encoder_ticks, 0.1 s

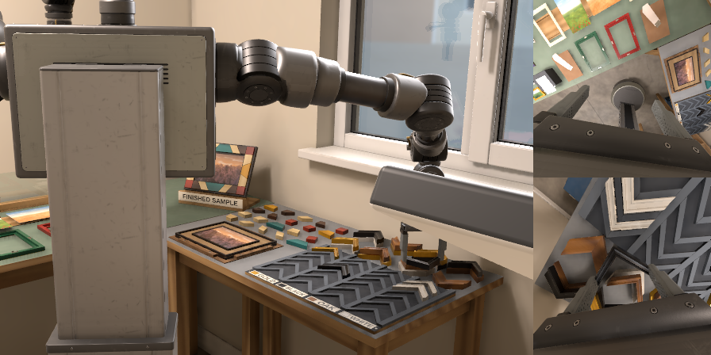R joints 44 80 -78 69 -56 4 80, 325 -706 55, 0 0 -100, -1 100 0, 87. L joints 134 15 -133 76 -74 48 142, 587 235 498, 0 0 -100, 0 -100 0, 110. Torso joints 856. Base. Camera -1146 -184 619, 97 -8 -23, -8 -100 2
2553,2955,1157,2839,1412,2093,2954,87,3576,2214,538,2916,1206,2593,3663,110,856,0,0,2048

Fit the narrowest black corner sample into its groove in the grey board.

2571,2954,1145,2916,1412,2055,2721,77,3577,2215,538,2917,1206,2592,3663,110,856,0,0,2048
